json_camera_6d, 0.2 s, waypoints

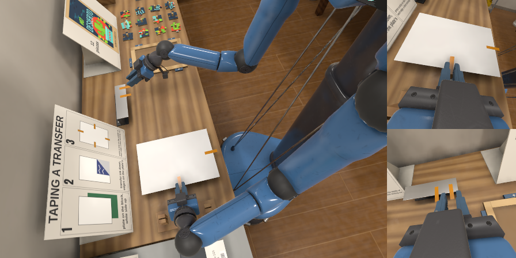R -279 -214 1017, -76 44 49, -21 -87 46, 24. L -46 210 825, -14 -43 89, 97 -22 5, 11. Base. Camera 883, -6 -46 -89
{"right": {"position": [-0.279, -0.214, 1.017], "rotation": [-0.621, -0.244, -0.745, -0.207, -0.865, 0.457], "gripper": 0.024}, "left": {"position": [-0.046, 0.210, 0.825], "rotation": [-0.174, -0.874, -0.454, 0.974, -0.220, 0.051], "gripper": 0.011}, "base": [0.000, 0.000, 0.000]}

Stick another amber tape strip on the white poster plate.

{"right": {"position": [-0.279, -0.214, 1.017], "rotation": [-0.621, -0.245, -0.745, -0.207, -0.865, 0.457], "gripper": 0.024}, "left": {"position": [-0.046, 0.210, 0.826], "rotation": [-0.175, -0.874, -0.453, 0.974, -0.221, 0.051], "gripper": 0.009}, "base": [0.000, 0.000, 0.000]}
